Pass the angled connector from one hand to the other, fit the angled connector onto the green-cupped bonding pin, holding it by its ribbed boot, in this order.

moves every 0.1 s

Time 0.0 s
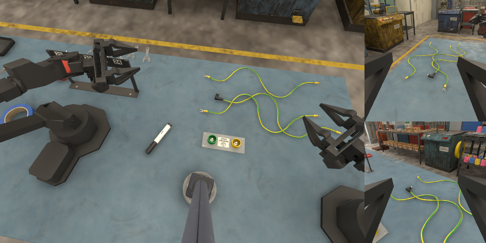C563 R586613315441509580581499559066 L469602352596508526526503403066

R499496501501500501461 L500496500500500499476
R497496502501499499500 L508493502
R494498505502497496500 L520487505
R490498507503494493500 L536478507
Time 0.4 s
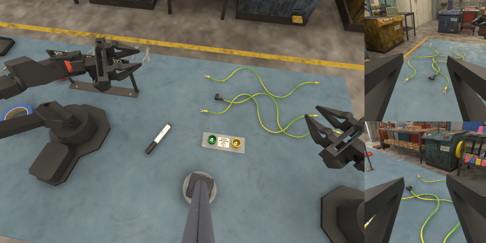C563 R585614315440510579580497561039 L472601352596508526526504404042

R487498509504492490500 L551470508500500499500
R485497509505490488500 L561469507499501501500
R483497509505489486500 L567472506499503505500
R483498510505489485500 L563479504498505509500
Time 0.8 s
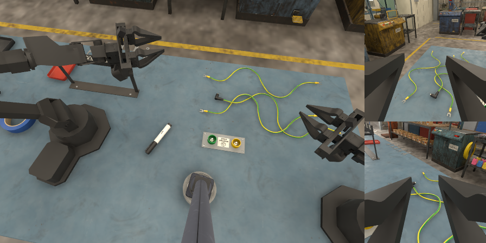C563 R581614317433516573571485568027 L489593355596511525525505403042

R484498510505490486500 L554485504499506513500
R485497509505490487500 L545491504500507515500
R485497508505490487500 L539496504502508517500
R485497507505489487500 L536500503504509518500
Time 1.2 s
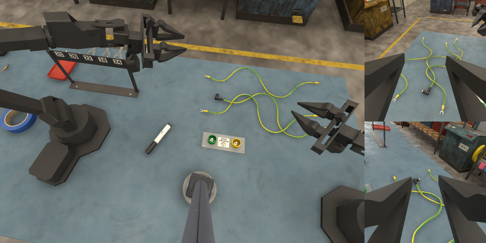C563 R576615318428523566560472575027 L503592356594528517517503401042

R484497508506489486500 L534503502505510520500
R483497509506488485500 L533505503505511522500
R483497509506488485500 L532505503505511523500
R482497509506488485500 L531505504504511523500
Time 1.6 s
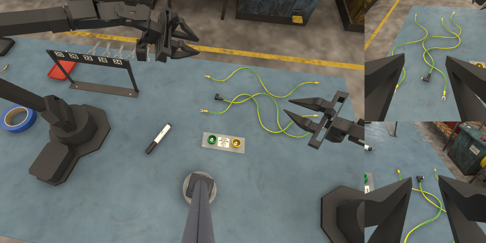C563 R571616320425532558544460580027 L513595356586550508504508400042

R482496509506487484500 L530505504503511523500
R482496509506487484500 L530505505503511523500
R481496509506487484500 L530505504502510523500
R481497508507487484500 L530505504502510522500
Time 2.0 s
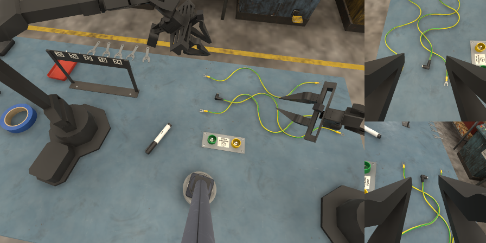C563 R566616322424543549525450583027 L522598358571570499491509401042

R481497508507487484500 L529505503502510522500
R481497508507487484500 L529505503502510522500
R481498509506486484500 L529507502501510523500
R481498509506486484500 L528511502501510523500
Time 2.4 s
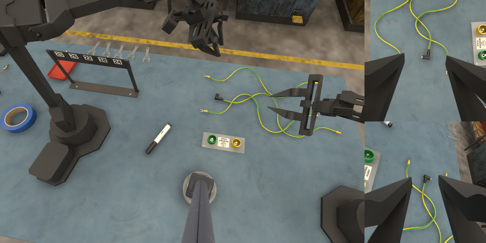C563 R561617324426554541505444582027 L530602359551586493478505403042

R481498509506486484500 L525524502501509521500
R482497508507486485500 L522539502501509518500
R482496508507487485500 L517552501501506512500
R482496509507487485500 L510561499500504506500
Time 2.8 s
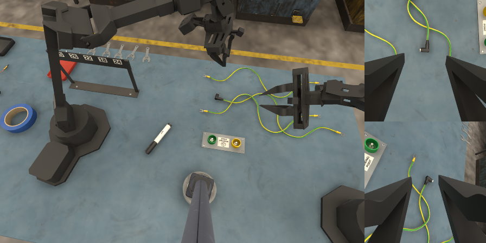C563 R556618326431564534483440579027 L536615359532594490469500405042

R482496509506487485500 L506565498500502502500
R482496508506487485500 L502568499
R484496507505489487500 L501560499
R487495505505491489500 L501548498
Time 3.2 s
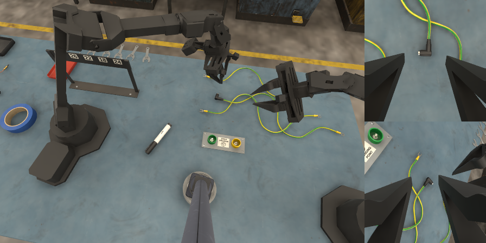C563 R552618328438573529464441573027 L537636360530595490468500405042

R490495504504493492500 L500532498
R491494504503495495500 L500520498
R492494503503496497500
R494494503502498499500 L501503499
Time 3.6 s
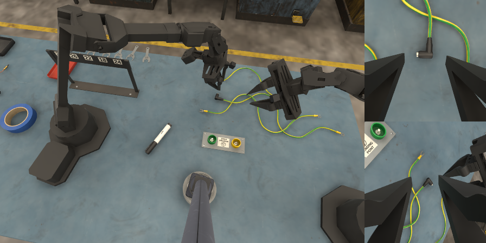C563 R550619329442577527456443569027 L537643359530595490468500405042

hold
hold
L501510498500498498500
L500521498500497498500
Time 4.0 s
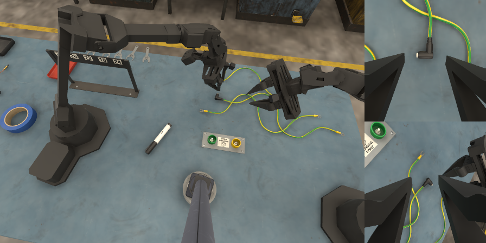C563 R550619329442577527456443569027 L537645359531595490469500405042

L500527498500496498500
L500525498500496498500
L500519498
L500512499
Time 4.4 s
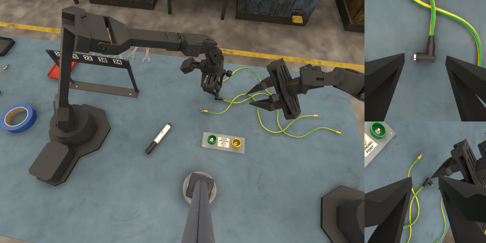C563 R550619329442577527456443569027 L536653359532594491473500404042

L500506499499498499500
L501501499
L501499499500499499500
hold
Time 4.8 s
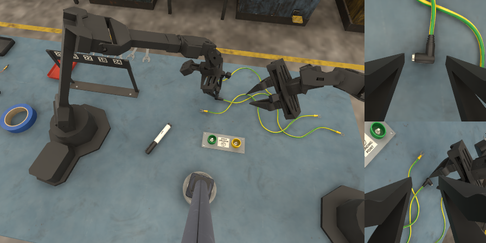C563 R550619329442577527456443569027 L536655359532594491474500404042

hold
L501502501
L501507502
L500511503
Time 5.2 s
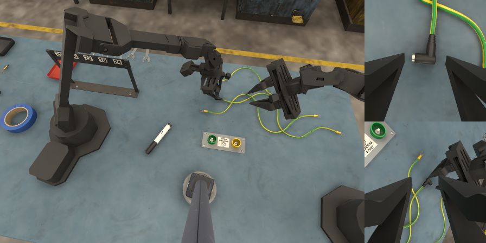C563 R550619329442577527456443569027 L536656359533594491474500404042

L500512503
L499509503
L499505502
hold
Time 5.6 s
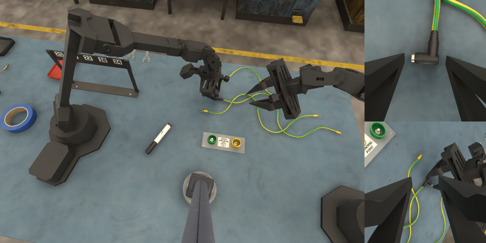C563 R549619329442577527456443569027 L536660360532594491473500404042

hold
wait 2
L501499502
L500499502
L500499502
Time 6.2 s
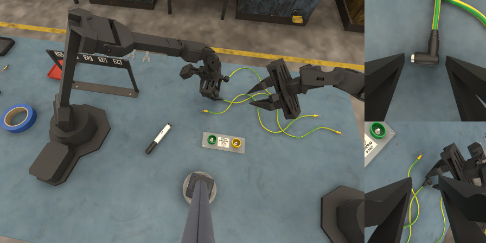C563 R549619329442577527456443569027 L536660360532594491474500404042

hold
hold
L501498502500500499460
L501498502500500499460
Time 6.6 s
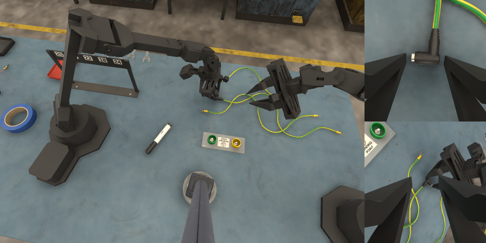C563 R549619329442577527456443569027 L536661360532594491473500404034

L501498501500500499461
L501497501
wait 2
L501493501
R495496503 L503475501499498496500
R493499505502500502500 L504456500497495494500
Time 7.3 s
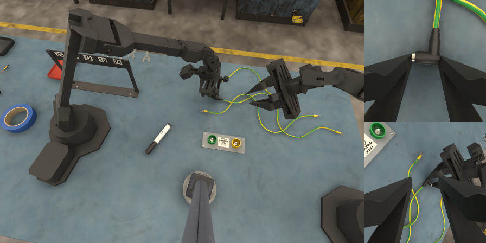C563 R549619329442577527456443569027 L536661360532594491474500404026

R491503508 L502451496492492493500
R489506510 L501451493489488492500
R488510511 L501459491485486492500
R486512512502501501500 L499468489483485493500
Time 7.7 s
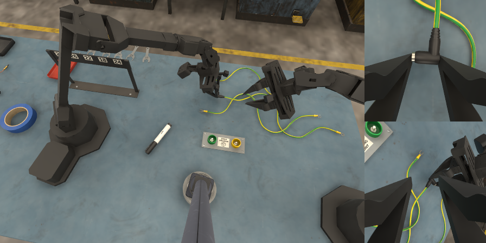C563 R547622331442577527456442569027 L535654357536592483484489402026

R485513513 L500471490483484493500
R484513512503501502500 L501471490483483493500
R484513513 L502471490483483492500
R483513513 L502471490482483492500
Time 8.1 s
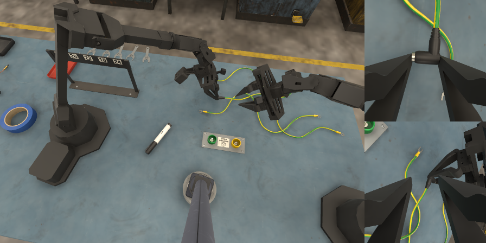C563 R544629334442576529457442569027 L534653353542587472500469405026

R484512514 L501471491482483492500
R485511514 L501472491482483493500
R487510513502501501500 L501471491482483493500
R489508512 L500471491482483493500
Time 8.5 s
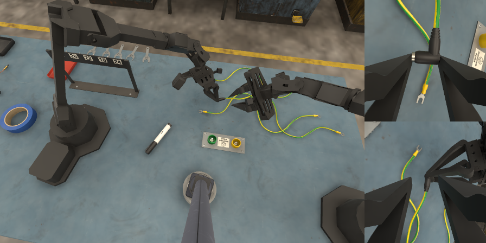C563 R540635337442576529457442569027 L533651350550578463515450415026

R491505512 L500471492482483492500
R493502512 L500471492483483492500
R495500510 L500472492483483492500
R496499509502501502500 L500473492483483493500
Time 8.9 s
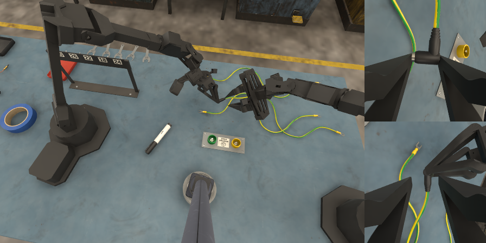C563 R539639339443577529457442569027 L533649346559568457527433431026

R497497509 L500475492485485493500
R497496508 L501476492488488494500
R498495507 L502477494492491494500
R498494507 L502478496495494495500
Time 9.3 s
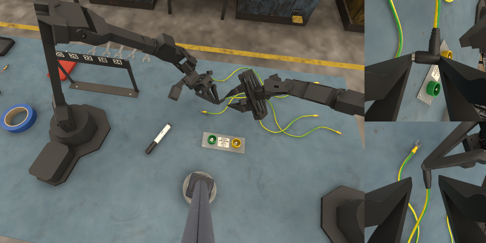C563 R539640340443577529457442569027 L532647343566561456534423446026

hold
R498493506
hold
hold
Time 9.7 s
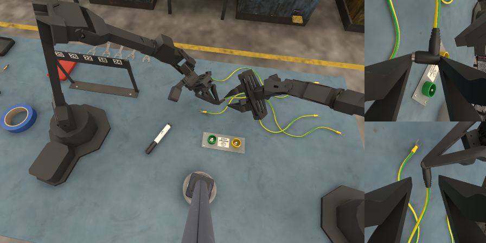C563 R539640340443577529457442569027 L532647343568558456535421450026

R494497508504499499500
R490502511506498497500
R487505512
R487506512505498499500
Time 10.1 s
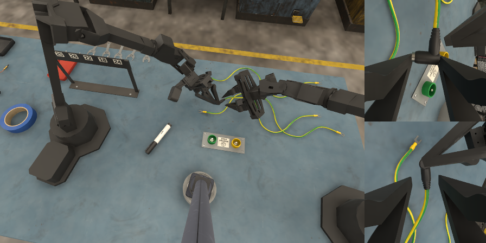C563 R537643342445578531454441567027 L532647343568558456535421450026

R490503511
R493500511
hold
hold
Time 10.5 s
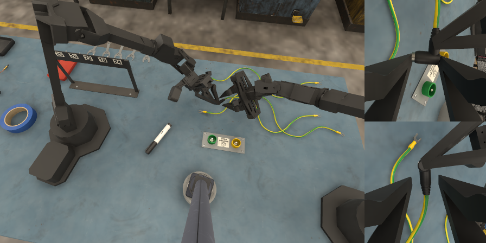C563 R535646344445578531453441566027 L532647343568558456535421450026

hold
hold
R498491506502501502473
hold
hold
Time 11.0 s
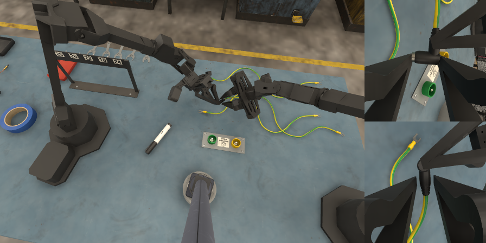C563 R535646344445578531453441566018 L532647343568558456535421450026

hold
hold
hold
L503480500501499495518
hold
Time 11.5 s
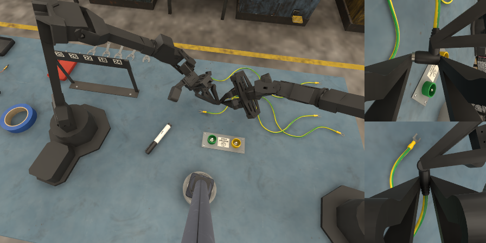C563 R535646344445577531453441566010 L532647343568558456535421450026

hold
hold
L501479501
L493475505501500496500
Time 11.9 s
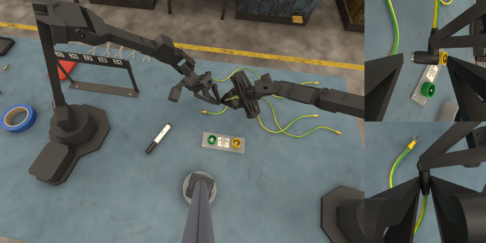C563 R535646344445577531453441566010 L532647343569558456535420451044

L483468511
L473462520
R497492504501501501500 L467459525
R495493496497500499500 L470462524
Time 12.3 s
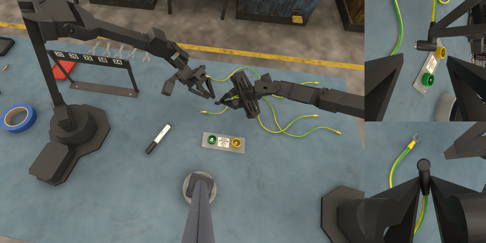C563 R535646344445577531453441566010 L526643346569557455535420451044

R493495487493498496500 L476467520
R492496476488496492500 L484473513
R492497469485496490500 L490477507
R493496465483496489500 L494480503
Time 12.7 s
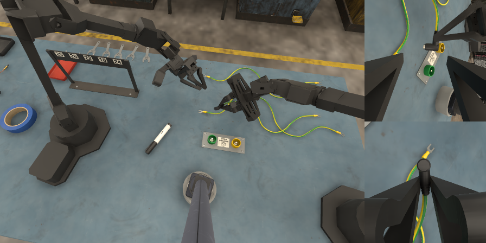C563 R535646339449583522450450571010 L519637352569557455535420451044

R494495463482496488500
R494495463481496488500
R493495464481496488500
R492496466482496490500
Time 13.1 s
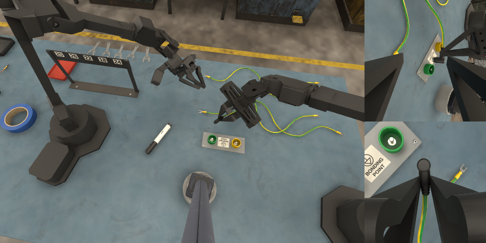C563 R534647326463593499441478578010 L518637352569557455535420451044

R491496469484496491500
R491499475488497494500
R492502481491498496500
R494504487495499498500
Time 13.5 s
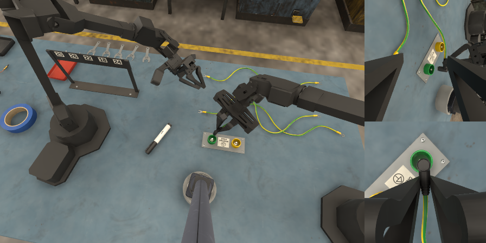C563 R533649317472594483438496578010 L518637352569557455535420451044

R495505492
R496502496
hold
hold
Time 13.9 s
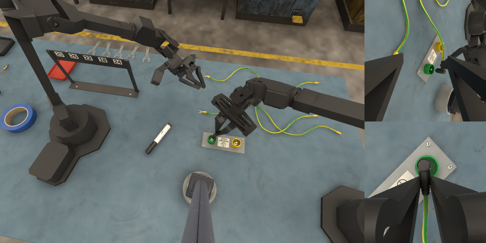C563 R532651315473594481437498578010 L518637352569557455535420451044

hold
R497498499499500498500
R497498500499500496500
R496497503
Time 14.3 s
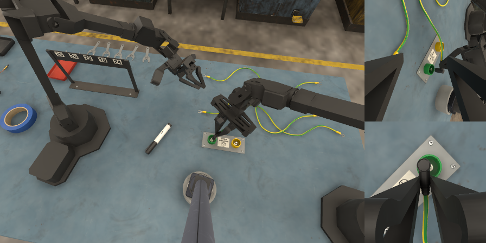C563 R532652315476595479438502578010 L518637352569557455535420451044

R495495505
R496495505
R496494504
hold
hold
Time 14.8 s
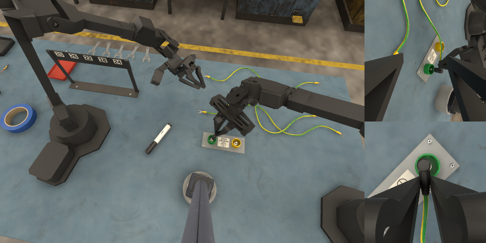C563 R532652316478595479437503578010 L518637352569557455535420451044

R496495505
R495496506
R495497506
hold
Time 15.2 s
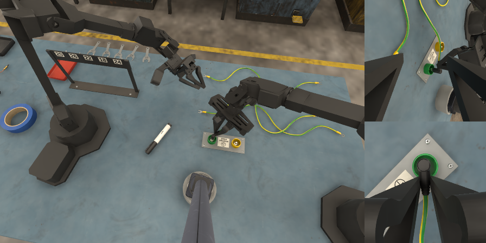C563 R531653316478595479437503578010 L518637352569557455535420451044

R498498503501500501500
R500499501500500501500
R500501501
R500501501
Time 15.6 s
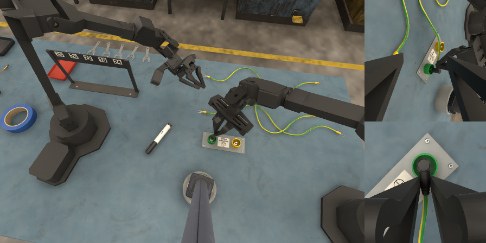C563 R531654316478595479437503578010 L518637352569557455535420451044

R501501501
hold
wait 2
R499500501500500500500
R497502500499499500500
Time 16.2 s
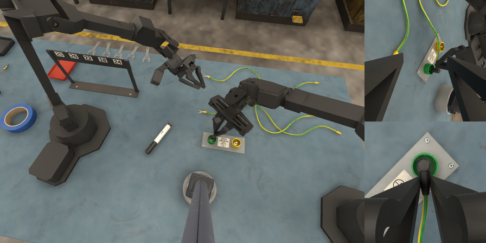C563 R531654316478595478437503578010 L518637352569557455535420451044

R498506497499499499500
R499509494498500499500
R498512487498505498500
R497515480498512497500
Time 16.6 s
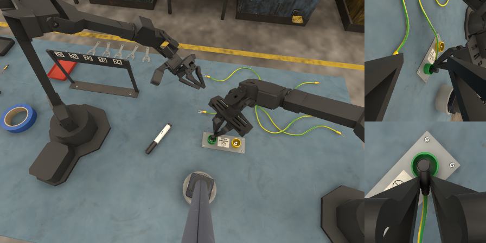C563 R531655316477595478440504580010 L518637352569557455535420451044

R498514479498518498500
R498512479499520498500
R498512480499521498500 L500484501502500497500
R499513481499521498500
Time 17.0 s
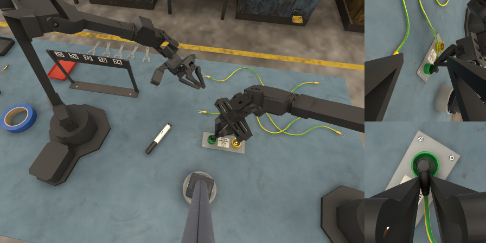C563 R532655315473595486462503593010 L518637352569557455535420451044

R499513482499521498500 L501484501
R499512483499521498500 L501484501
R500512484499521498500
R500512485499519497500
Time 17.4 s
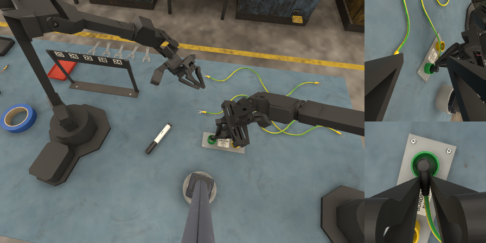C563 R532656314469595494488502599010 L518637352569558455535420451044

R500515487498507497500
R499518490496493497500
R498519491496481497500
R497519491495476497500
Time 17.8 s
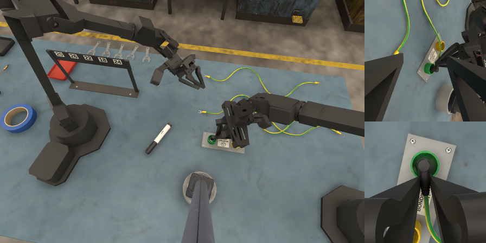C563 R532656314470595493484502599010 L518637352569558455535420451044

R497519490495474497500
R496519489495474497500
R496519489495474497500
R496519488495474497500
